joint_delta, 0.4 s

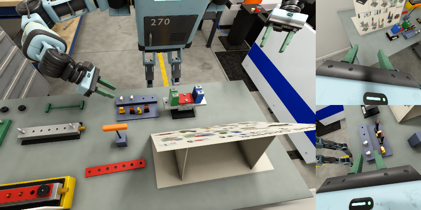R joints 86 75 -70 106 -56 64 -66, 448 -291 90, 6 71 -70, 100 -9 -1, 33. L joints 79 106 -47 137 -76 40 0, 408 337 230, 64 -44 -64, -57 -82 0, 58. Torso joints 441. Base. Camera 858 -165 566, -56 9 -82, 12 99 2

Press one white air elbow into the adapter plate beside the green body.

R483496504463540534416500 L500500500500499500501500 B500500500
